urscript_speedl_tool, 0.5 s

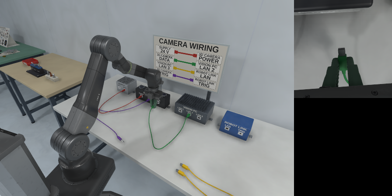R 29 660 921, 0 100 -1, 82 -1 -57, 14. Base. Camera 727, -1 54 84, 100 2 0

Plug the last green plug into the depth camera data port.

speedl(in_tool([0.076, -0.038, 0.031, 0.01, 0.00, 0.03]), a=5)
rq_move(244)
set_base([0.000, 0.000, 0.000])
